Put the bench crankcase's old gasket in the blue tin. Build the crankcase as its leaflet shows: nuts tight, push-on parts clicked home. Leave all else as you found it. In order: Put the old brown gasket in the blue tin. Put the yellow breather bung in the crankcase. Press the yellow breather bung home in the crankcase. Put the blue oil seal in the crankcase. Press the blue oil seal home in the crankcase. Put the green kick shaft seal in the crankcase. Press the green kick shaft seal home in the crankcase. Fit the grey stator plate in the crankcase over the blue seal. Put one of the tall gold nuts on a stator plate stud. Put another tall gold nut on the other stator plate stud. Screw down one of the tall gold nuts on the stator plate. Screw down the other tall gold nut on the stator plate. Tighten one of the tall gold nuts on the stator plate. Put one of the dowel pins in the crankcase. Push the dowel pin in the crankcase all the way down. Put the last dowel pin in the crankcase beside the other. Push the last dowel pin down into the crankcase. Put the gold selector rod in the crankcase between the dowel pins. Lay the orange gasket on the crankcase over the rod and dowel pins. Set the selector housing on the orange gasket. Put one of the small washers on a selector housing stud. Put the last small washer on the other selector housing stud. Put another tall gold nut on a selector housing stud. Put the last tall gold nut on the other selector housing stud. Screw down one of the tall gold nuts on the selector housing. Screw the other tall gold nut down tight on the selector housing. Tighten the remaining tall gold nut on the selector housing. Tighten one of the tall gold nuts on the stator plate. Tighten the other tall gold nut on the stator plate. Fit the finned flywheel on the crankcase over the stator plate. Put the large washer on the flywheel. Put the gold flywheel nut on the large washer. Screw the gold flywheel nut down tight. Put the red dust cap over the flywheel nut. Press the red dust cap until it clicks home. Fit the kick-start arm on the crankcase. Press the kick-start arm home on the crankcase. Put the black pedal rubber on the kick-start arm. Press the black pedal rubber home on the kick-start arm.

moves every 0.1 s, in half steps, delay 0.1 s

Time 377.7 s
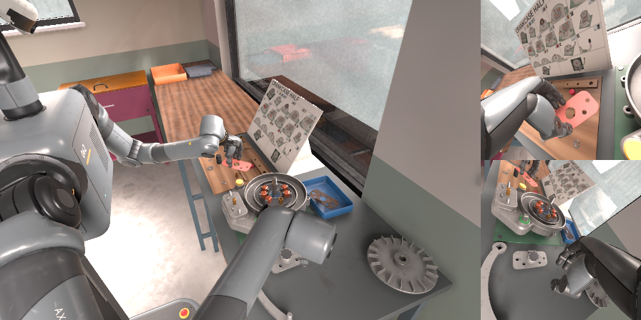C535 R531643347501600499535500594030t517524623i526570625m506570624r487541566e465591258 L485648452497600501448499415039t516484624i526430625m506427624r487459562e390629451

L504480418499536498500
L504482418499538498500
L504486418497538499500
L504490418497536499500
L503490421497536499500e512500500
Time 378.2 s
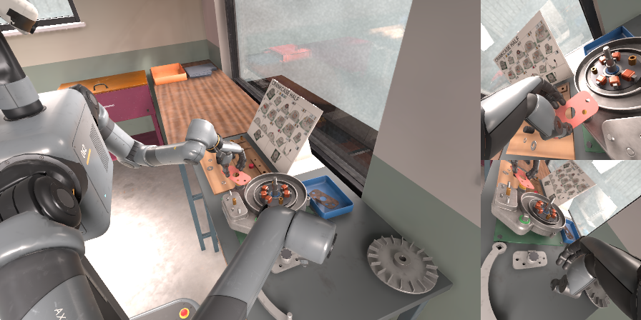C535 R531643347501600499535500594030t517524623i526570625m506570624r487541566e465591258 L486643430498600502422500438039t516484624i526430625m506427624r487459562e392630450

L503490421496536498500e513498502
L503490425496534498500
L503492432499530498500
L502492442499526498500
L500500458497518499500
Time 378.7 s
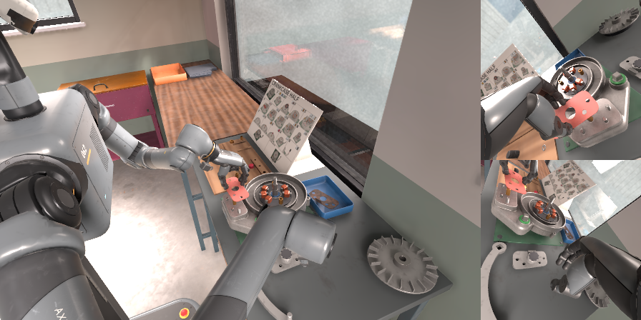C535 R531643347501600499535500594030t517524623i526570625m506570624r487541566e465591258 L487641410500600501406500465039t516484624i526430625m506427624r487459562e396630449

L501512476498512501500
L501516490
L500514496
L499510498
hold
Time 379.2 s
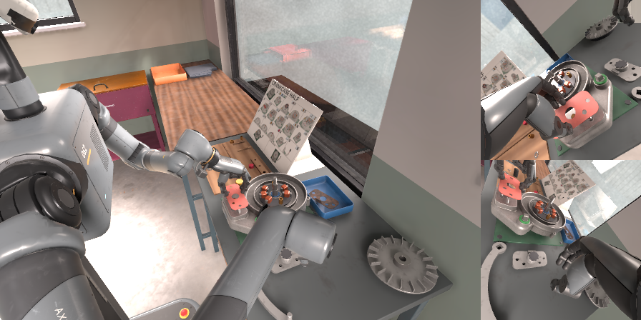C535 R531643347501600499535500594030t517524623i526570625m506570624r487541566e465591258 L487644406500600500405500470039t516484624i526430625m506427624r487459562e396630448

hold
hold
L498504501497500502500
L497506502495500503500
L497508502495500503500
L496506500496500505500
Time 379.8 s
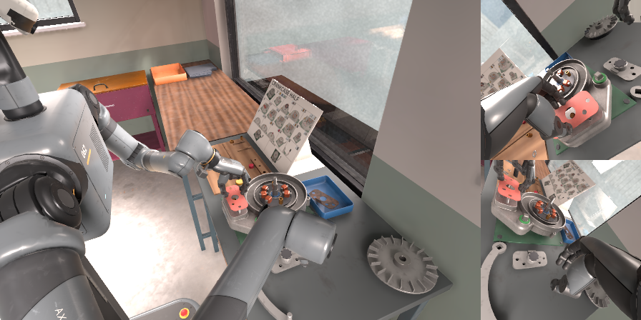C535 R531643347501600499535500594030t517524623i526570625m506570624r487541566e465591258 L486645406498600497405497470039t516484624i526430625m506427624r487459562e394631448

L498504501496500505500
L500504500
L500502500498500501500
hold
hold
